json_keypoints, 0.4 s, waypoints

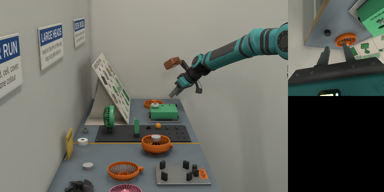R 812 -413 74, 67 -7 -74, 11 99 0, 40. Base. Camera 77 1109 509, 50 -83 -26, -86 -52 1
{"arm": {"points": [731.8, -404.1, 163.0, 808.4, -442.5, 73.8, 815.0, -382.7, 74.0]}, "base": [0.0, 0.0, 0.000]}

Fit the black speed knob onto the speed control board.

{"arm": {"points": [724.5, -434.7, 155.1, 809.5, -464.8, 70.5, 809.5, -404.6, 70.4]}, "base": [-0.1, 0.1, 0.000]}
